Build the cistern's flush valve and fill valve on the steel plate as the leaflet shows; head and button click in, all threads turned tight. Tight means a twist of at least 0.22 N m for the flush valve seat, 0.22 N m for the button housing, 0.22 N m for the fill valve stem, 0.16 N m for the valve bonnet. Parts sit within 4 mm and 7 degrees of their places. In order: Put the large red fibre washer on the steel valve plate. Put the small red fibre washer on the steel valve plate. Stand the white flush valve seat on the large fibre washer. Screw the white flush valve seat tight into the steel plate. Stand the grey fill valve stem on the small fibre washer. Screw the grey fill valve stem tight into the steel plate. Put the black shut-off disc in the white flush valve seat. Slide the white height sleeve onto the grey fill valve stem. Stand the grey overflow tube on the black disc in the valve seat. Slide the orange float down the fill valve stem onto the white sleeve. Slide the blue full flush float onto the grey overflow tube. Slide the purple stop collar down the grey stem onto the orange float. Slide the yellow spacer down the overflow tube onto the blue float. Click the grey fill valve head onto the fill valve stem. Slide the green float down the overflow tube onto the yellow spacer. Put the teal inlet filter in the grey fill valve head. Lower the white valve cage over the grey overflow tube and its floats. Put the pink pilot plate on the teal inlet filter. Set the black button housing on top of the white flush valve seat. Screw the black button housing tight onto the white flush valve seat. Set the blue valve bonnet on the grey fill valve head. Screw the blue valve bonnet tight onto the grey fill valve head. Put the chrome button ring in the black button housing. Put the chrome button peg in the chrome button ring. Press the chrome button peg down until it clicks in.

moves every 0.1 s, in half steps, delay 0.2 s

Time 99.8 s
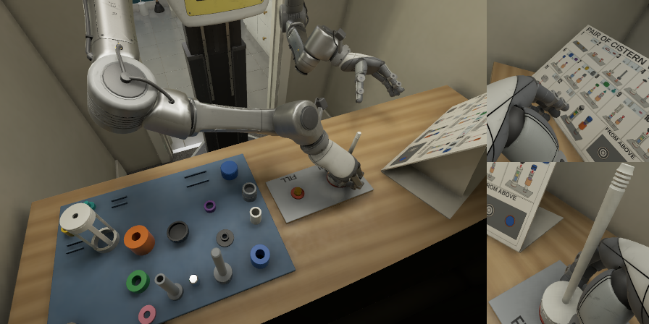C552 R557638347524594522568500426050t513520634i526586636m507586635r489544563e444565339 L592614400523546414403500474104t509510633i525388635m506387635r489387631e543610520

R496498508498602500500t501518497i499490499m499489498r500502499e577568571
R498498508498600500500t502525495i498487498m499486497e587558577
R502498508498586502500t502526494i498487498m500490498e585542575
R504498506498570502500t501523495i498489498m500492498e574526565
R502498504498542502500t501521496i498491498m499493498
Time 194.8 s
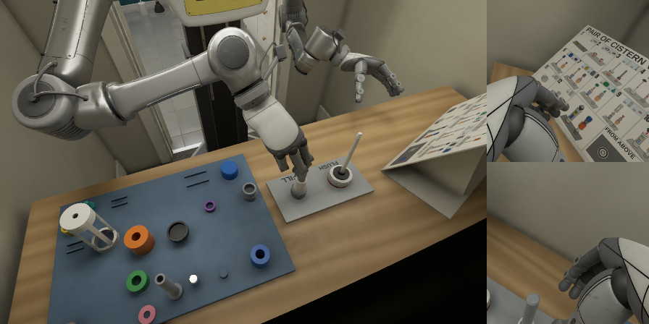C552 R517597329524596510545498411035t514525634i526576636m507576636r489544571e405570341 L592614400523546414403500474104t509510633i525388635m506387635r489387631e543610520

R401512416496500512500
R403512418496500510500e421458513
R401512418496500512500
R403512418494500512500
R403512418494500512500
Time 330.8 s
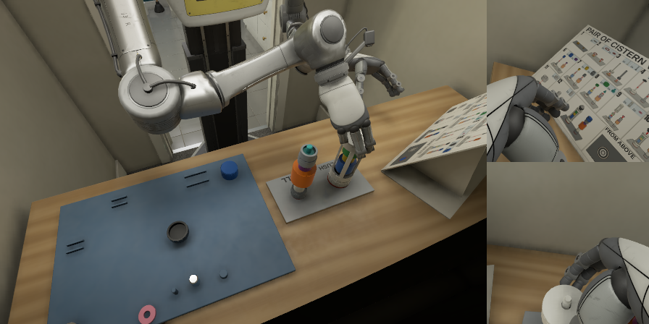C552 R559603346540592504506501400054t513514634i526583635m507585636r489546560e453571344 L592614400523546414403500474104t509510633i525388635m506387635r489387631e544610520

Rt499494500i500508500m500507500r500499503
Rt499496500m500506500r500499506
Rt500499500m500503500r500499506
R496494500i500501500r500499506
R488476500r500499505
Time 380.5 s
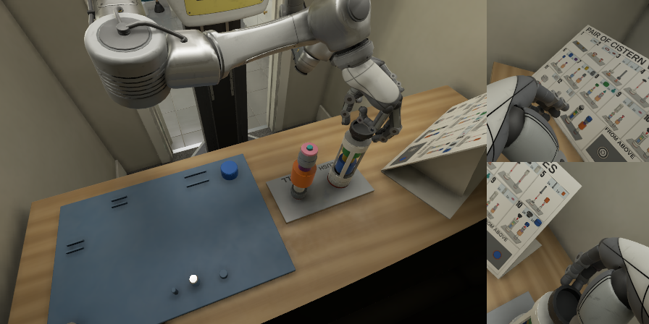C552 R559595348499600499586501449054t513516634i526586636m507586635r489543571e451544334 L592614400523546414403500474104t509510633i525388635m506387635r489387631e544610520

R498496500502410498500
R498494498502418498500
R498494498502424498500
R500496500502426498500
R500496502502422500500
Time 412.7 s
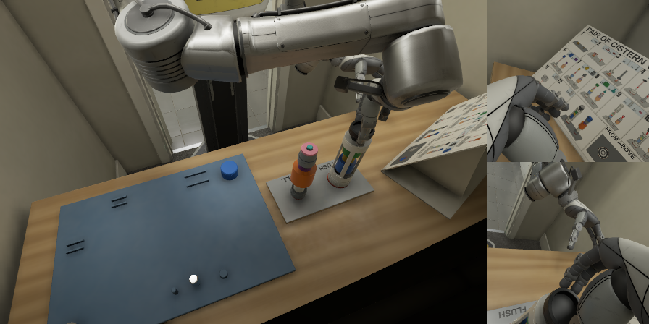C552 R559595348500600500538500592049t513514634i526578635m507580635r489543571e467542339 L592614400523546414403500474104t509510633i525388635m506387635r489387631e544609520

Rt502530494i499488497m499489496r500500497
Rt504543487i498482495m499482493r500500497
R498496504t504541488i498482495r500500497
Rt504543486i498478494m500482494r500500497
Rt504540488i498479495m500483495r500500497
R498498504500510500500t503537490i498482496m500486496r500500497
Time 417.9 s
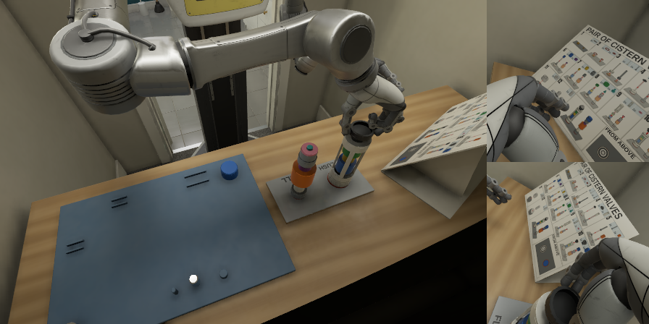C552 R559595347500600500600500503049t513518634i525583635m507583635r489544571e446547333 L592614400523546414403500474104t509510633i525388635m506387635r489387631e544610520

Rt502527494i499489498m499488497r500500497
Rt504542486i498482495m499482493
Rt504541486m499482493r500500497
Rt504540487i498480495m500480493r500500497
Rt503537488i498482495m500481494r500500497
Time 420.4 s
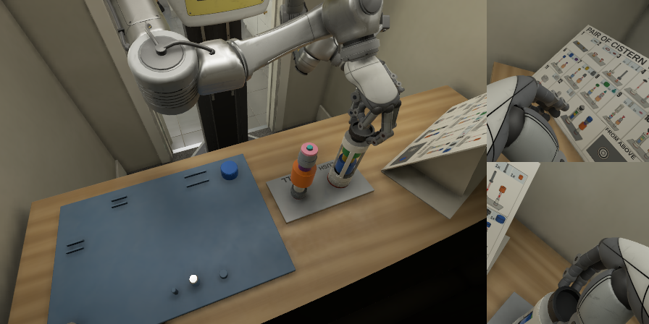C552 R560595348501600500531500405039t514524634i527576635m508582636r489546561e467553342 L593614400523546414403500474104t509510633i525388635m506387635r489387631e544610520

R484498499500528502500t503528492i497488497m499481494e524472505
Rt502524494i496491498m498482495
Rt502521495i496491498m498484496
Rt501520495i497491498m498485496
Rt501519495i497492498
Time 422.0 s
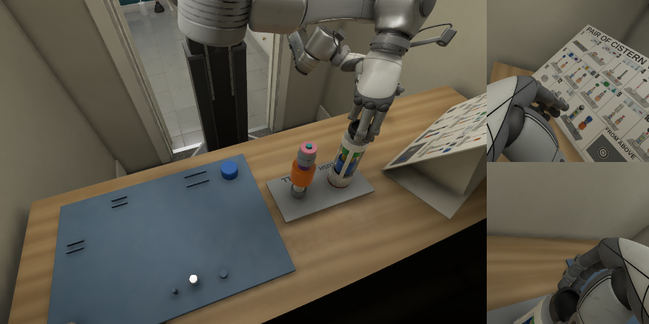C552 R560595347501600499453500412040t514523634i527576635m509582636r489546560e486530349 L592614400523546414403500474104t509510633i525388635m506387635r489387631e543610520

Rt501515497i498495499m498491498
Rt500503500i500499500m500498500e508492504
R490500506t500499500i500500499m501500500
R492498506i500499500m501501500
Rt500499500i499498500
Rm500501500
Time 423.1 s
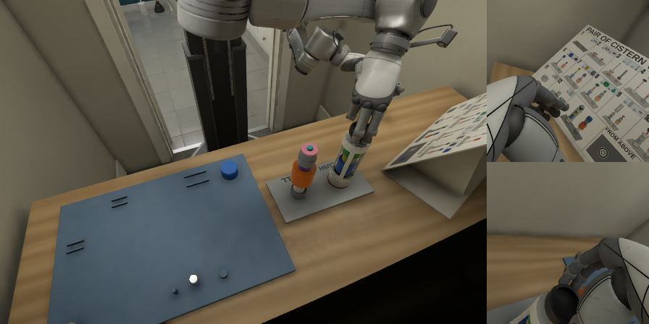C552 R559595347500600500452500412056t513515633i527585635m509589635r489545562e486529349 L592614400523546414403500474104t509510633i525388635m506387635r489387631e544609520

Ri499500500m499498500r500499505
Ri500498500r500499504e504490502
Rt500501500
R496490502e506472502
R498466502e508442506
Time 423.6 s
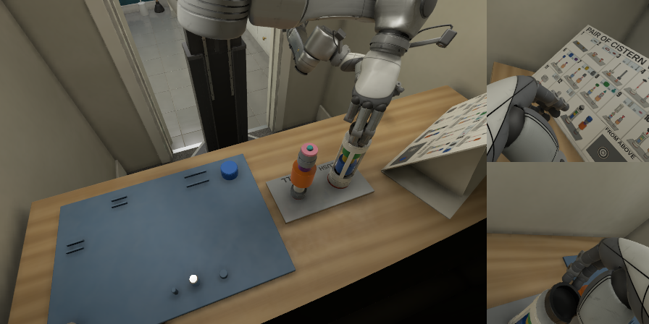C552 R559595347500600500452500412063t512511634i525590635m507590635r489544570e487528350 L592614400523546414403500474104t509510633i525388635m506387635r489387631e544609520

R488460506500498500500e504422504
R465488519500492500500e486446491
R445532532500488500500e475488481
R435568538500488500500e471522477
R431588537502490500500
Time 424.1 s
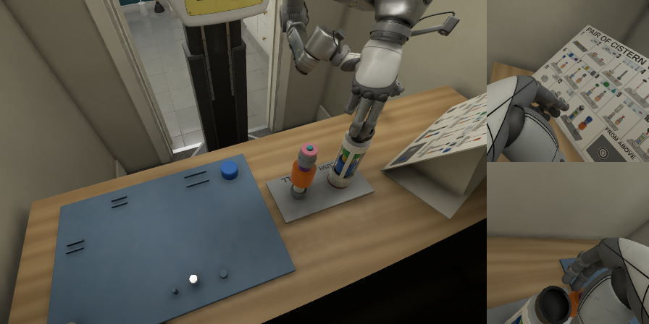C552 R556591349500600500454500411061t512512634i525590635m507590635r489543571e486515349 L592614400523546414403500474104t509510633i525388635m506387635r489387631e544610520

R430596539502490500500
R428594539500490502500
R422592539500488502500e469566483
R415584535500486500500e461562481
R405568530502480500500e451544476
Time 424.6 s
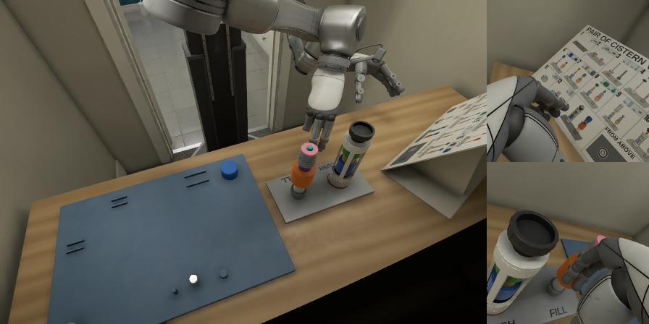C552 R538615359500600499464499407061t512512634i525590635m507590635r489543571e477529343 L592614400523546414403500474104t509510633i525388635m506387635r489387631e544610520

R393548520502474500500
R384520502500470500500
R380500486500470500500
R381490474500472500500e374494457
R389492470502476500500e353514464
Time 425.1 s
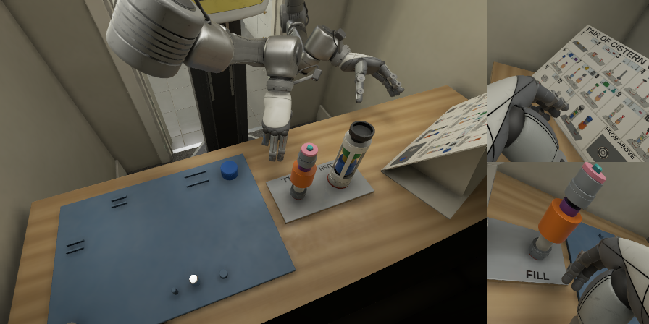C552 R515628364500600500482500402061t512512634i525590635m507590635r489543571e464535337 L592614400523546414403500474104t509510633i525388635m506387635r489387631e544610520

R401496470502480500500e351530478
R419502473500484502500e364532489
R439512478498490502500e392538500
R461516485498494500500e424534505
R480512493e460520504
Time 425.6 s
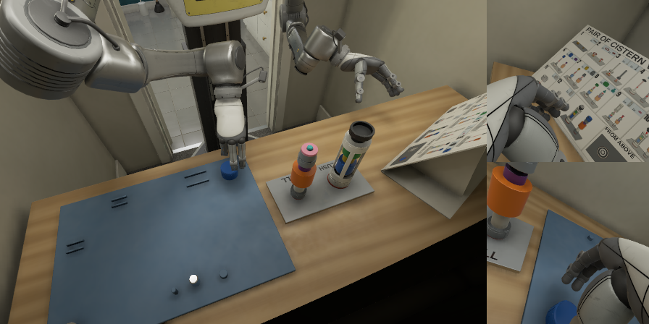C552 R488626357500600500503500400061t512512634i525590635m507590635r489543571e430537329 L592614400523546414403500474104t509510633i525388635m506387635r489387631e544610520

hold
R500500502500500500500
hold
Re488512502
Re464548513
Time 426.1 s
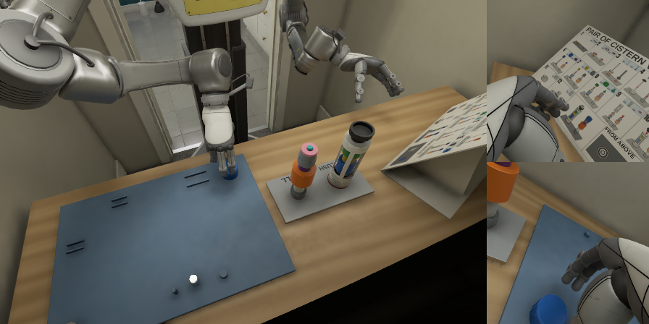C552 R483629355500600500506500400061t512512634i525590635m507590635r489543571e420542330 L592614400523546414403500474104t509510633i525388635m506387635r489387631e544610520

Re439578524
Re437592536
Re440596544
R500500502e448596548
Re454596554
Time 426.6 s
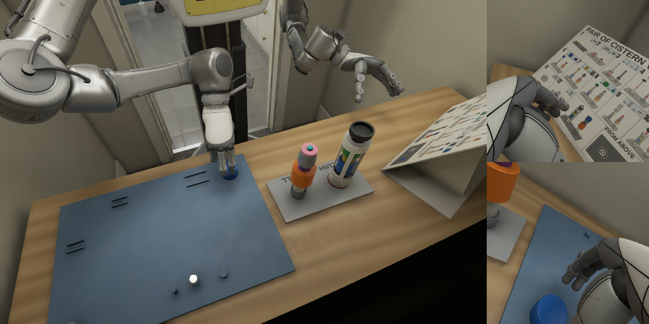C552 R483628355500600500506500400061t512512634i525590635m507590635r489543571e408560337 L592614400523546414403500474104t509510633i525388635m506387635r489387631e544610520

Re460594561
Re467592567
Re473592571
R500500502e481590575
Re489586580
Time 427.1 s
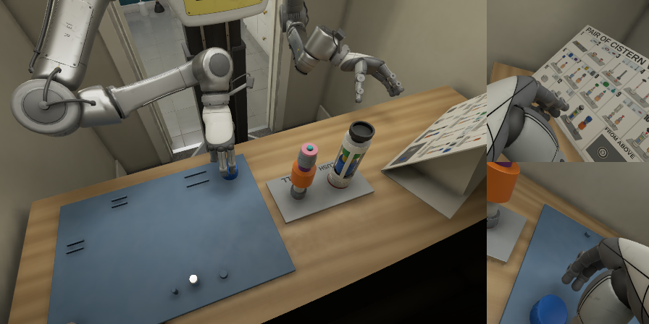C552 R483628355499600501506501400061t512512634i525590635m507590635r489543571e398583352 L592614400523546414403500474104t509510633i525388635m506387635r489387631e544610520

R500500502e496562562
Re499530530
hold
hold
hold
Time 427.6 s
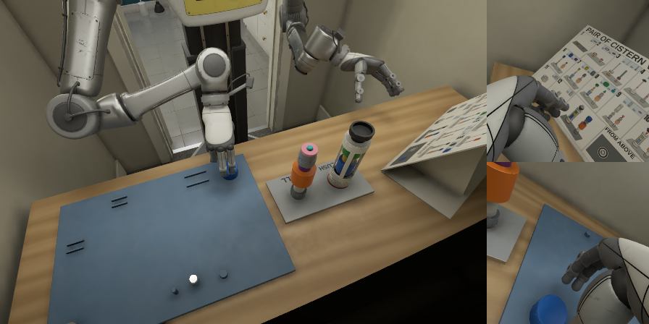C552 R483629355500600500506500400061t512512634i525590635m507590635r489543571e397596364 L592614400523546414403500474104t509510633i525388635m506387635r489387631e544610520

R500510500
R500522500
R500528500
R500530502
R500528502
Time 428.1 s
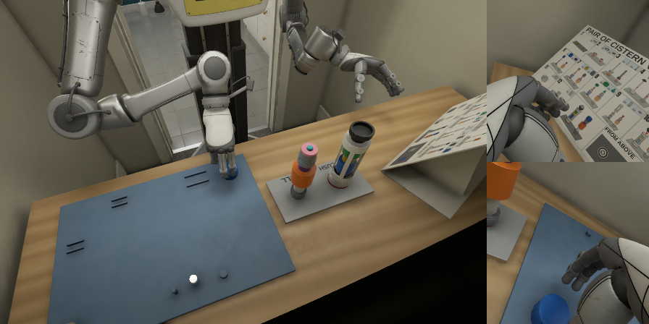C552 R483631354500600500506500400061t512512634i525590635m507590635r489543571e396596364 L592614400523546414403500474104t509510633i525388635m506387635r489387631e544610520

R500524502
R500514502
hold
hold
hold
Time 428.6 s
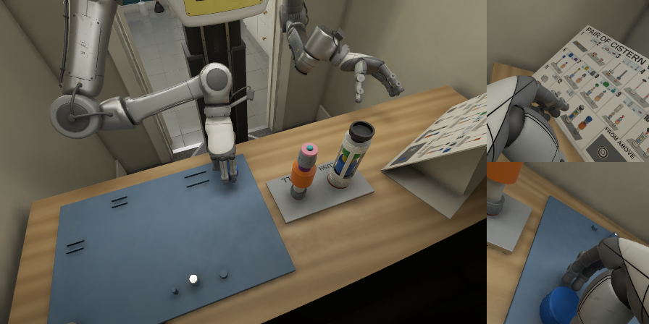C552 R483638354500600500506500400061t512512634i525590635m507590635r489543571e395598367 L592614400523546414403500474104t509510633i525388635m506387635r489387631e544610520

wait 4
Rt501503500i500496500m500496500
Rt501505500i500495500m500495500
Ri500495500m500495500
Rt501504500i500495500m500495500
Rt501504500i500495500m500495500
Ri500495500m500495500
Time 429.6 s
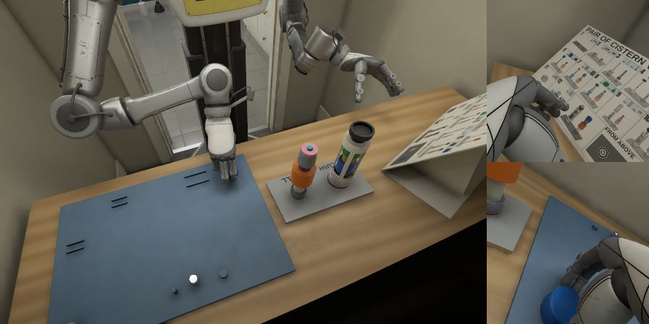C552 R483638354500600500506500400050t513517634i525584635m507584636r489543571e395598367 L592614400523546414403500474104t509510633i525388635m506387635r489387631e544610520

Rt501504500i500496500m500495500
Rt501504500i500496500m500495500
Rt500499500i500495500m500499500
Rt500505500i500499500m500498499
Rt501511498i500497499m500495498r500500497
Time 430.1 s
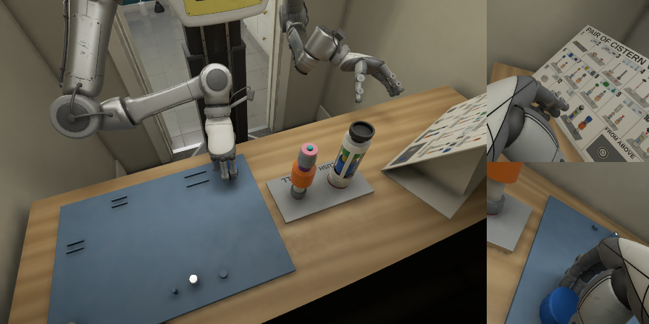C552 R483638354500600500506500400043t513519634i525578635m507578636r489543571e395598367 L592614400523546414403500474104t509510633i525388635m506387635r489387631e544610520

Rt501517497i499496499m500494498
R502490502t501515497i499494499m500493498r500500497
R502472500500498500500t501514498i499492499m500491498r500500497e505490486
R510446494500488500500t501514498r500500497e507476470
R523420483500476500500t501514498r500500497e510458452
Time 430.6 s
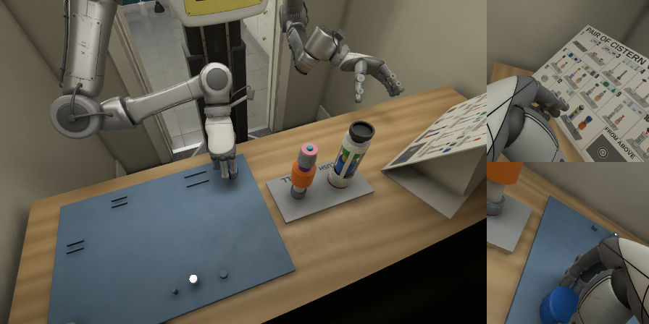C552 R484636354500600500506500400040t514522634i525578635m507578635r489543567e396597366 L592614400523546414403500474104t509510633i525388635m506387635r489387631e544610520

R543412466500462500500t501515498m500493498r500501497e518442437
R566416446500450500500t501515498r500501497e525426427
R578426439500442500500t501515497r500501497e523418427
R574430441500438500500t501515497e512412434
R558432452500436498500t501515497r500501498e496412446
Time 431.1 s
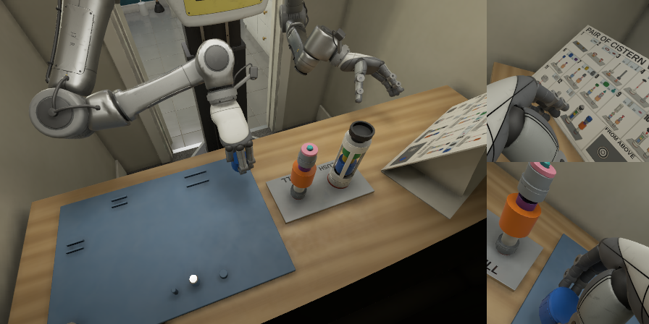C552 R496616344499600500540500408040t514521634i526577636m507577636r489544562e401582350 L592614400523546414403500474104t509510633i525388635m506387635r489387631e544610520

R537432463500436496500t501515497e480414459
R519434477500436496500t501515497r500502499e467416469
R502434490500436498500t501515497
R502436498502436498500t501515497
R512434500502436498500t501515497
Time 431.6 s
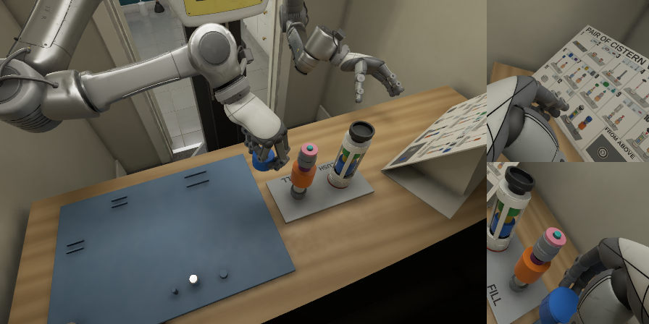C552 R506601336499600499580500440040t514521634i526578636m507577636r489546560e399564341 L592614400523546414403500474104t509510633i525388635m506387635r489387631e544610520

R530432501502436498500t501515497
R548430502502436498500t501515498
R568430503502438498500t501515498
R582434503502440498500t501515498
R580462503500448500500t501515497
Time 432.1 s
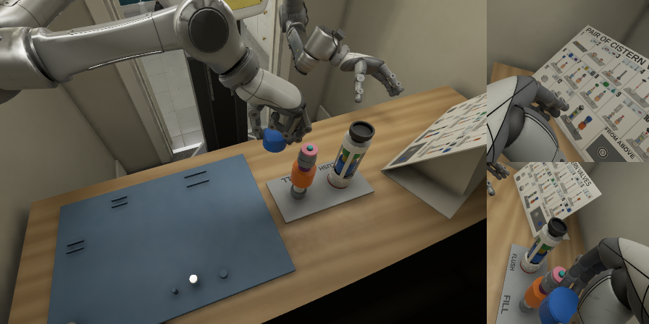C552 R515583336500600500600500498040t514521634i526578636m507577636r489547560e402539332 L592614400523546414403500474104t509510633i525388635m506387635r489387631e544610520

R566502502500458500500t501515497
R542532504500472498500t501515497
R518542503t501515497
R502532502500496498500t501515497
R498516502t501515497
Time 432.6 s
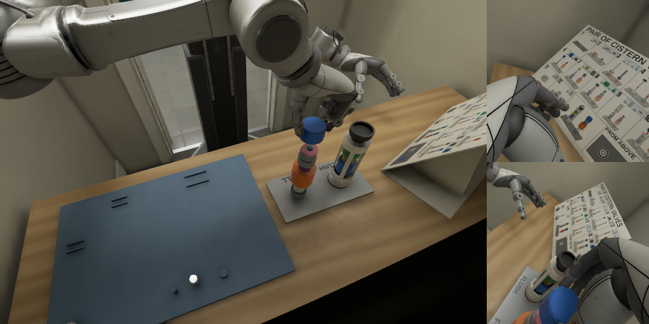C552 R529584336500600500596500530040t514521634i526578636m507577636r489547560e418537329 L592614400523546414403500474104t509510633i525388635m506387635r489387631e544610520

Rt501515497
Rt501515497
Rt501515497
R498500500t501515497
R498508500t501515497
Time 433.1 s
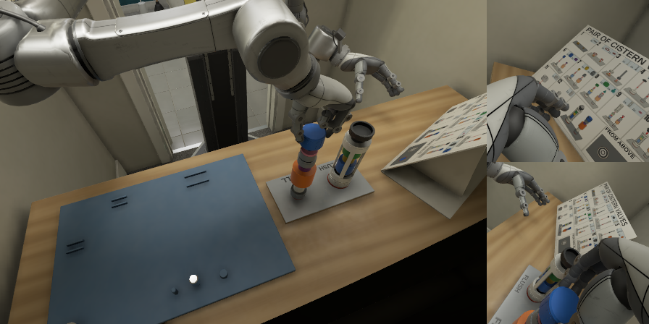C552 R529586336500600500595500530040t514521634i526578636m507577636r489547560e418539330 L592614400523546414403500474104t509510633i525388635m506387635r489387631e544610520

R500512500t501515497
R500514502t501515497
R500512502t501515497
R498512502t501515497
R498512502t501515497
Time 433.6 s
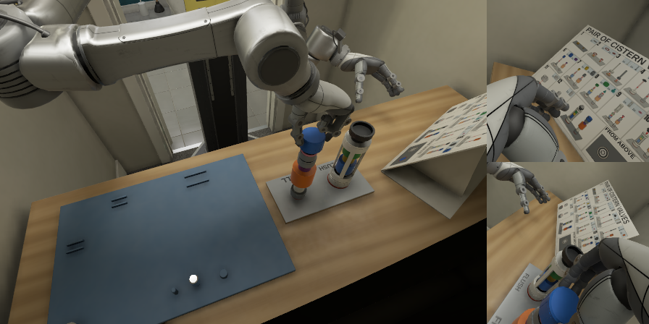C552 R529589336500600500595500530040t514521634i526578636m507577636r489547560e419540330 L592614400523546414403500474104t509510633i525388635m506387635r489387631e544610520

R498512502t501515497
R498512502t501515497
R498512502t501515497
R498508502t501515497
R500504502t501515497
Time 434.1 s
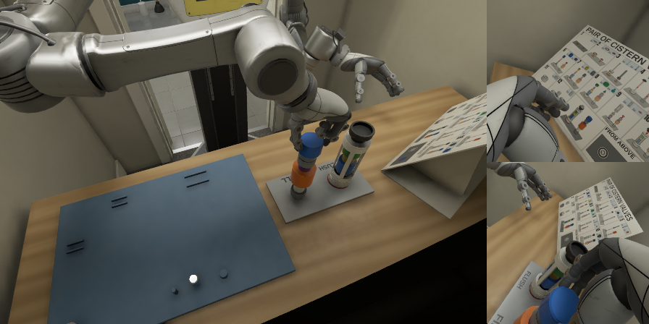C552 R529593336500600500595500530040t514521634i526578636m507577636r489547560e418543330 L592614400523546414403500474104t509510633i525388635m506387635r489387631e544610520

Rt501515497
Rt501515497
Rt501515497
R498498502498510500500t501515497
R498498502498528500500t501515497
R498498502500548500500t501515497
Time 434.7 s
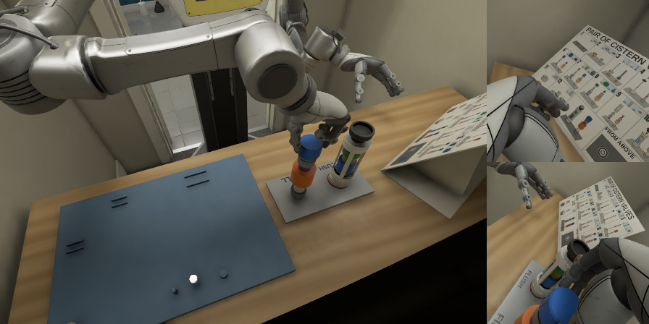C552 R529593336500600500595500530040t514521634i526577636m507577636r489547560e419543330 L592614400523546414403500474104t509510633i525388635m506387635r489387631e544610520

R498498502500566500500t501515497
R498498502500580500500t501515497
R498498504498588500500t501515497
R498498504498592500500t501515498
R500498504498594500500t501514498
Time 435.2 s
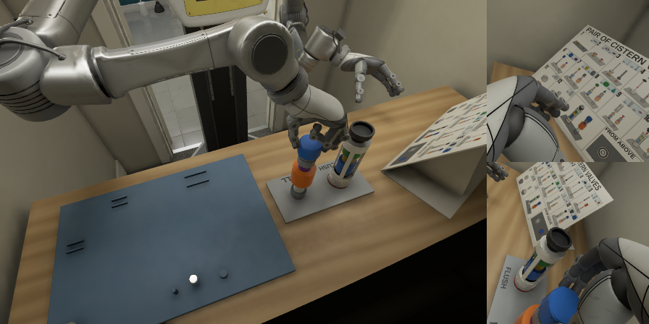C552 R529593336500600500599500485040t514521634i526578636m507578636r489547560e416549332 L592614400523546414403500474104t509510633i525388635m506387635r489387631e544610520

R500498502498594500500t501514498
R500498504498594502500t501515497
R500498504498586502500t501515497e583524515
R500498504498572502500t501514497e572494505
R498498504500550502500t501514497e550480498
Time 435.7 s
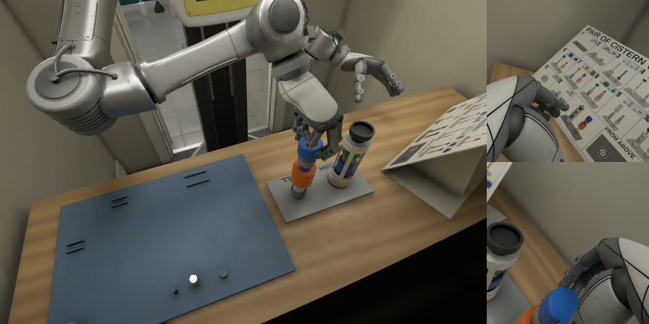C552 R529593336500600500550500413040t514521634i526578636m507578636r489547560e434563336 L592614400523546414403500474104t509510633i525388635m506387635r489387631e544610520

R498498504500524502500t501514497
Rt501514497
Rt501514497i499492498
R498498502500500502500t501514498
Rt500507499i500496499m500496499
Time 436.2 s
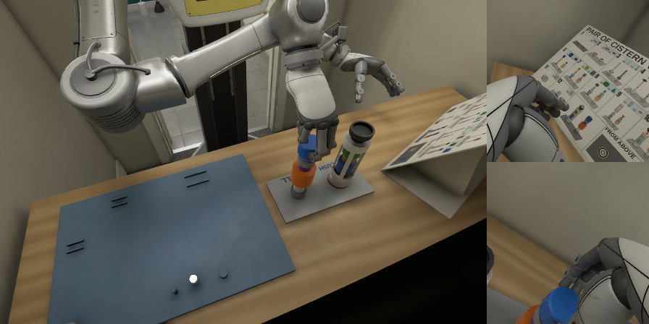C552 R529594336500600499522499402040t514521634i526578636m507578636r489547560e440560336 L592614400523546414403500474104t509510633i525388635m506387635r489387631e544610520

Rt500501500i500500501m500500501e500484494
Rt500499500i500501500m500501500
hold
Ri500501500m500501500
Rt500499500i500501500m500501500
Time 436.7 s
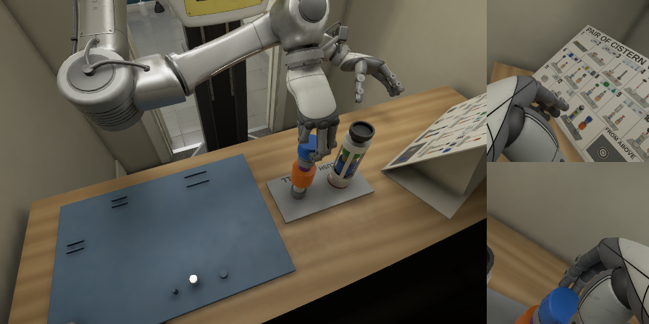C552 R529593336500600499522499402043t514520634i526579636m507579636r489547560e440558335 L592614400523546414403500474104t509510633i525388635m506387635r489387631e544610520

Rt499495500i500505500m500505500
Rm500506500r500498505
Rt500498500m500504500
Rt500501500m500501499r500499506
R498498502500486500500r500499506e486474489
R498498502500464500500r500499505
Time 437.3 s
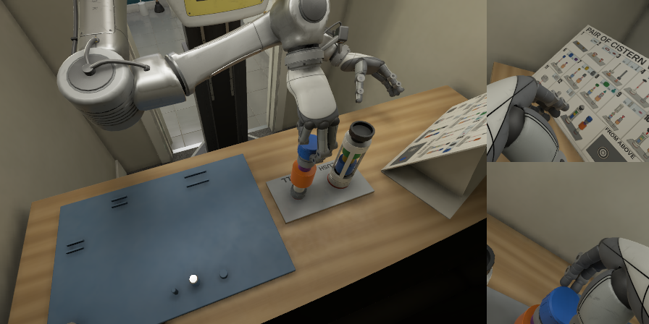C552 R529593336499600499522500402053t513515634i526584636m507585636r489545564e440558335 L592614400523546414403500474104t509510633i525388635m506387635r489387631e544610520

R498496502502436498500r500499504
R496498502502414498500
R494498500500400498500
R496498500500396498500
R498496500502396498500
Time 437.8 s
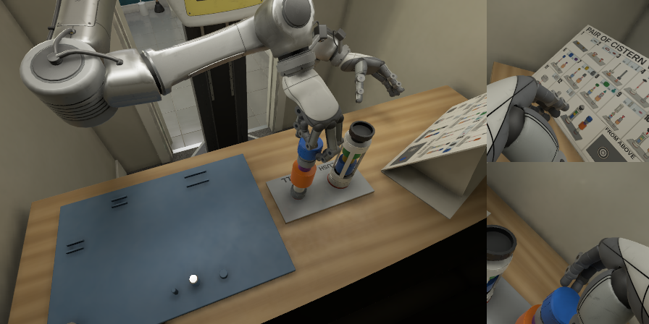C552 R530594336499600500565500424052t513517634i526585636m507585635r489544571e425551332 L592614400523546414403500474104t509510633i525388635m506387635r489387631e544610520

R498494500502400498500
R498496500502406498500
R498496500502414496500
R500496500502420498500
R500494500502424498500e530474495
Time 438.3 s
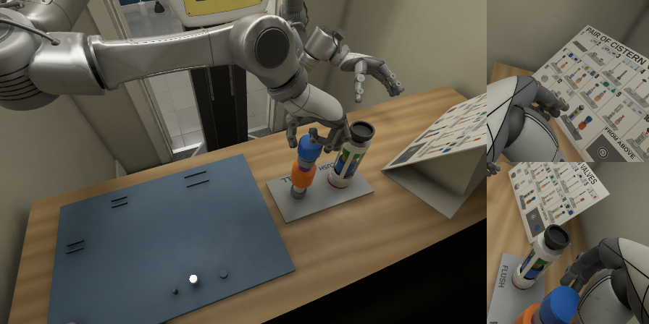C552 R529594336499600499600501502052t513517634i526585636m507585635r489544571e417536329 L592614400523546414403500474104t509510633i525388635m506387635r489387631e544610520

R500494500502420500500
R500496502502412500500
R500496504502404500500
R500496504502398500500
R500496502502396500500
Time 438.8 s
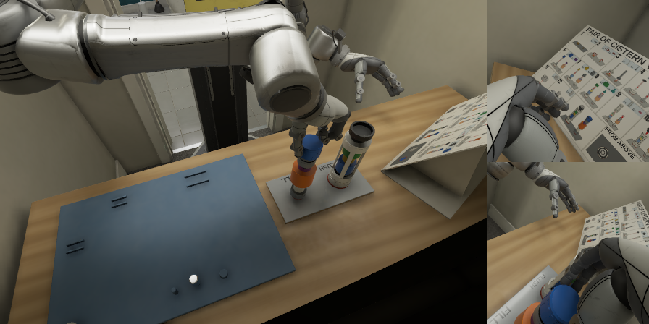C552 R529594336500600499573501568052t513517634i526585636m507585635r489544571e429535329 L592614400523546414403500474104t509510633i525388635m506387635r489387631e544610520

R502496504502394502500e613498518
R500496504500404502500e609480518
R500496502500420502500
R498496502500444502500
R498498502500472502500
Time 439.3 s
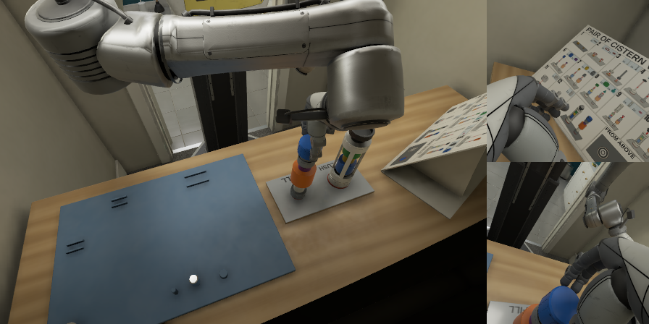C552 R529594336501600500495500600052t513517634i526585636m507585635r489544571e453534332 L592614400523546414403500474104t509510633i525388635m506387635r489387631e544610520

R496498502498492502500
hold
hold
hold
Re502526504
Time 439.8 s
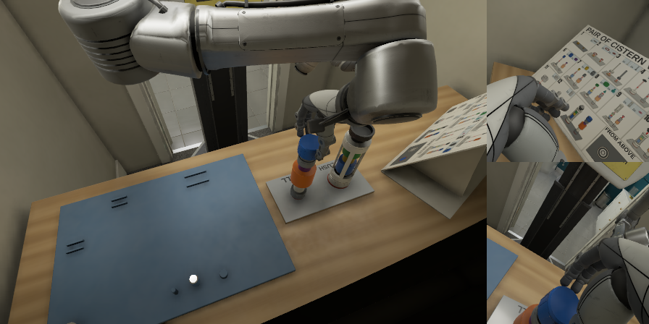C552 R529593336500600500477500597052t513517634i526585636m507585635r489544571e456534334 L592614400523546414403500474104t509510633i525388635m506387635r489387631e544610520

Re500550508
Re502554510
hold
hold
hold
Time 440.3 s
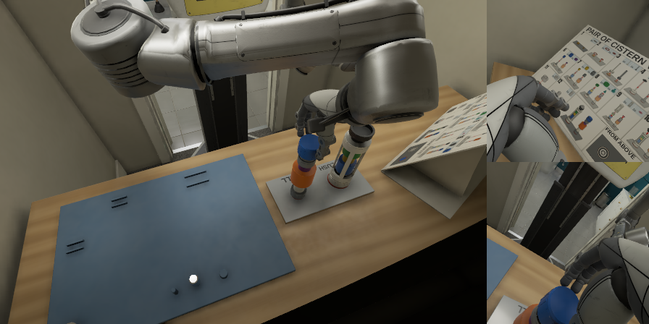C552 R529593336500600500477500597052t513517634i526585636m507585635r489544571e456541335 L592614400523546414403500474104t509510633i525388635m506387635r489387631e544610520

Rt501503500i500496500m500497500
Rt501505500i500494500m500495500
R498498500e502492500
Rt501504500i500494500m500495500e504486498
Rt500499500i500499500m500496500
Rm500496501
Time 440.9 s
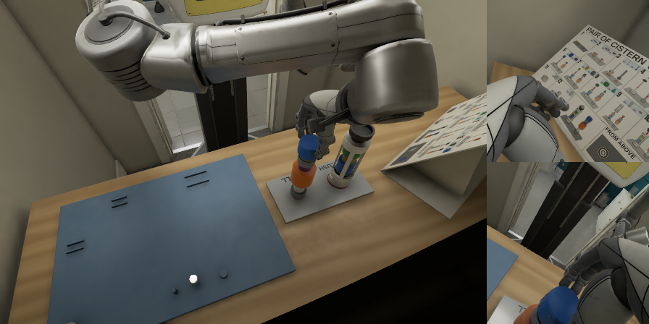C552 R529594336500600500477500597044t514520634i526580636m507581635r489544571e456542335 L592614400523546414403500474104t509510633i525388635m506387635r489387631e544610520

Rt500503499i499497499m500499500
Rt501510499i499494499m500497499r500500498
Rt501515498i499491499m500495498r500500497
Rt501515498m500494498r500500497
Rt501515497i499490498m499493498r500500497
Rt501514498r500500497
